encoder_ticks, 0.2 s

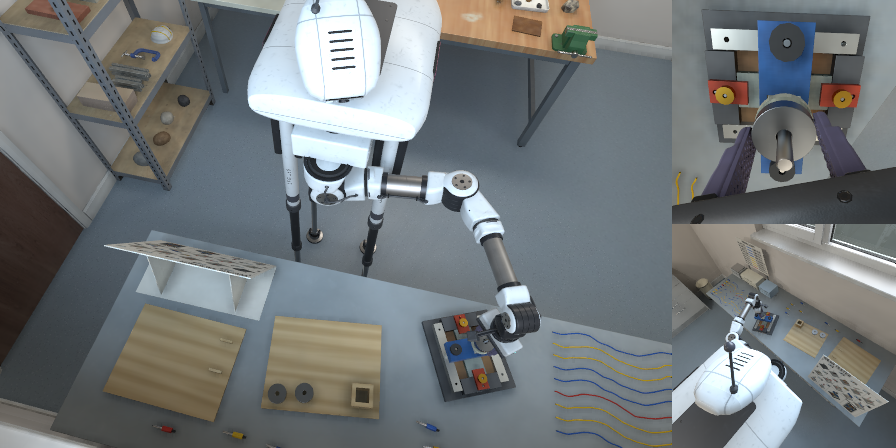R joints -100 98 90 79 82 91 72, 540 514 171, 0 -1 -100, -78 -62 0, 53. Torso joints 671. Base. Camera 888 141 1284, -48 -8 -87, -22 98 3
913,3162,3073,2950,2978,3089,2867,53,671,0,0,2048

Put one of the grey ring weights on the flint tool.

913,3156,3077,2952,2983,3083,2866,43,671,0,0,2048
